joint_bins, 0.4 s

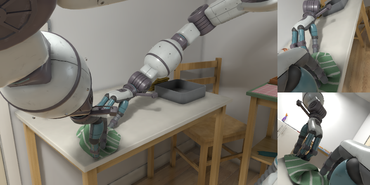R joints 88 28 -119 94 32 22 30, 537 155 35, 0 60 -80, 0 80 60, 35, tips 21 31 153, 30 86 154, 6 86 155. L joints 63 80 -90 123 65 -21 -9, 436 288 27, 3 -4 -100, -57 82 -4, 32, tips 21 -32 153, 30 -84 155, 6 -84 154. Torso joints 526. Camera -117 753 439, 61 -73 -30, -77 -64 0

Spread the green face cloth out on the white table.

128 126 129 128 128 126 129 84 128 127 129 128 128 128 128 128 128 127 128 128 128 127 128 129 70 128 128 128 128 128 128 128 128 128 128
